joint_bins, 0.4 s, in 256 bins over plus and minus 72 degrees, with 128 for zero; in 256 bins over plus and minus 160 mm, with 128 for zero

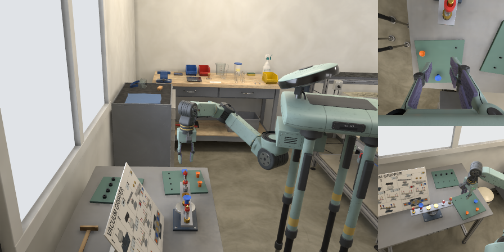R joints 44 108 -67 109 -65 104 -38, 630 109 171, 0 1 -100, 94 34 0, 41. Torso joints 617. Base. Camera 345 1441 860, 19 -91 -36, -98 -22 4

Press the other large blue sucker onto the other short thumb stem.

150 124 117 133 120 119 105 87 127 128 128 128
